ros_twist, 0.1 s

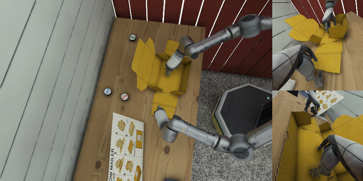R 713 155 17, 1 0 -100, 39 92 1, 48, tips 11 6 133, 16 94 134, 7 47 80, -11 43 71. L 651 464 21, 8 -16 -98, -76 63 -17, 24, tips 15 -23 122, 17 -79 123, 7 -47 80, -11 -43 71. Base. Camera 570 771 1388, 21 -27 -94, -89 -44 -7

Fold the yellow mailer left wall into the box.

right_twist: {linear: {x: 0.000, y: 0.000, z: 0.000}, angular: {x: 0.00, y: 0.00, z: 0.00}}
right_gripper: {position: 0.033}
right_thumb: {thumb_x: 0.000, thumb_y: 0.000, thumb_z: 0.000}
right_index: {index_x: 0.000, index_y: 0.000, index_z: 0.000}
right_middle: {middle_x: 0.000, middle_y: 0.000, middle_z: 0.000}
right_ring: {ring_x: 0.000, ring_y: 0.000, ring_z: 0.000}
left_twist: {linear: {x: 0.000, y: 0.000, z: 0.000}, angular: {x: 0.00, y: 0.00, z: 0.00}}
left_gripper: {position: 0.024}
left_thumb: {thumb_x: 0.000, thumb_y: 0.000, thumb_z: 0.000}
left_index: {index_x: 0.000, index_y: 0.000, index_z: 0.000}
left_middle: {middle_x: 0.000, middle_y: 0.000, middle_z: 0.000}
left_ring: {ring_x: 0.000, ring_y: 0.000, ring_z: 0.000}
cmd_vel: {linear: {x: 0.000, y: 0.000}, angular: {z: 0.00}}
